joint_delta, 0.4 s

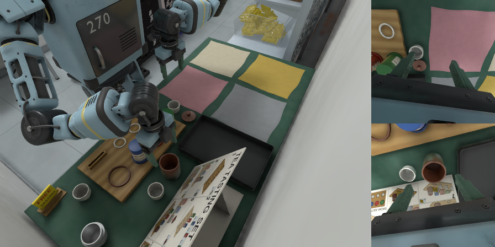R joints 50 29 -39 97 44 -105 35, 490 -224 145, 15 0 -99, -6 100 -1, 90. L joints 71 28 -81 127 68 -100 85, 285 79 164, 1 1 -100, 18 98 1, 75. Torso joints 519. Base. Camera 777 -453 729, -40 48 -78, 80 60 -4

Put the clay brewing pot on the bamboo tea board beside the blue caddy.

R487463537470476465504500 L501500501501500499501500 B500500500
